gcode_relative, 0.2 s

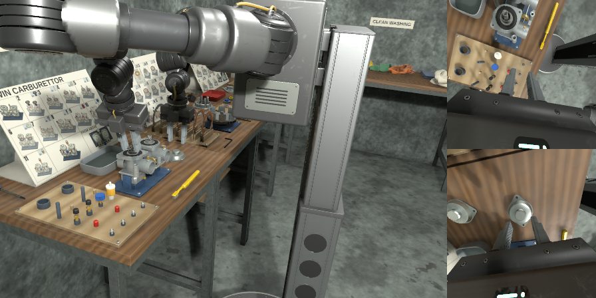R 391 -179 924, 0 0 -100, -100 7 0, 40. L 381 196 1050, 0 -33 -94, -100 1 0, 24. Base. Camera -20 986 1428, 18 -90 -40, -97 -23 6

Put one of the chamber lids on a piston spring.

T2 G91 G1 X-1.2 Y6.1 Z-0.1 A-0.5 B-0.2 C0.6 S23.9
